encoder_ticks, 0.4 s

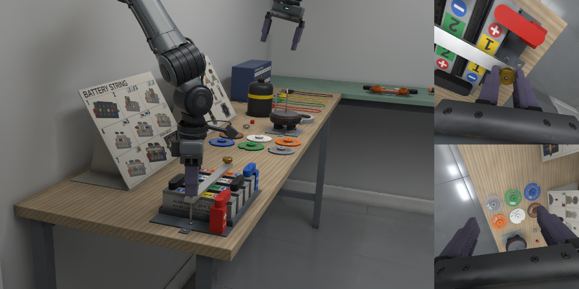R joints 107 -3 -122 116 -41 1 -151, 289 79 384, -6 20 -98, 7 98 20, 94. L joints -56 18 -71 70 51 -20 150, -322 117 96, 1 0 -100, -94 -34 0, 25. Torso joints 766. Base. Camera -1300 -291 516, 90 32 -29, 35 -94 3
3268,2012,658,3365,1581,2056,327,94,1410,2257,1240,2846,2628,1819,3754,25,766,0,0,2048

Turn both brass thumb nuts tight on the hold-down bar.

3135,2021,683,3340,1653,1942,356,94,1404,2265,1237,2863,2636,1812,3747,0,759,0,0,2048
